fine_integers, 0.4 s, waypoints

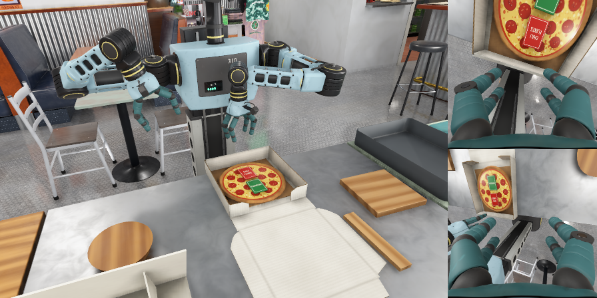R 326 -266 295, 0 34 -94, 0 -94 -34, 82, tips 18 -49 131, 19 49 131, -19 49 131, -19 -49 131. L 244 10 144, -1 0 -100, 31 -95 0, 65, tips 19 40 131, 19 -40 131, -19 -40 131, -19 41 131. Base. Camera 1126 -334 622, -83 26 -50, 33 94 -5
32588,-26591,29494,-27940,-52,-37,8224,1849,-4912,13090,1857,4931,13128,-1857,4902,13104,-1857,-4891,13083,24409,1002,14395,-30993,-4910,78,6463,1861,4043,13115,1857,-4040,13134,-1857,-4025,13130,-1857,4060,13119,0,0,0

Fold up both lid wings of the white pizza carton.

32599,-26610,25725,-27943,-53,-33,8186,1849,-4987,13096,1857,4969,13062,-1857,4873,13106,-1857,-4859,13086,24419,946,10652,-30967,-5057,75,6471,1860,4039,13119,1857,-4044,13128,-1857,-4101,13132,-1857,4091,13119,-30,-46,12
